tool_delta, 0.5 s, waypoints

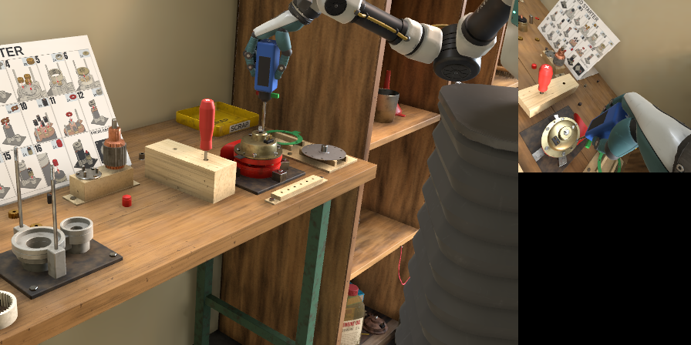R 41 338 1385, -2 100 -2, -95 -1 30, 36, tips 17 21 124, 22 72 125, 4 72 125, -13 69 121, -28 69 109. Base. Camera 557, 3 38 92, 100 -7 0

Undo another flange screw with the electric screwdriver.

R501497522499500501485t501533489i499480495m500490497r500496499l500500500 B500500500
